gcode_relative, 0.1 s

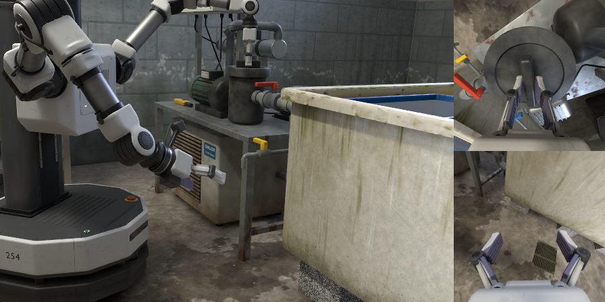R 612 -336 520, 53 68 -51, 85 -39 36, 96. L 503 559 751, 1 -1 -100, -24 97 -2, 21. Camera 919 -1354 863, -24 94 -24, 97 26 4

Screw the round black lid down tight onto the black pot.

T1 G91 G1 X0.0 Y0.1 Z0.0
T2 G91 G1 X-0.3 Y0.4 Z-0.1 A0.0 B0.0 C0.0 S0.0
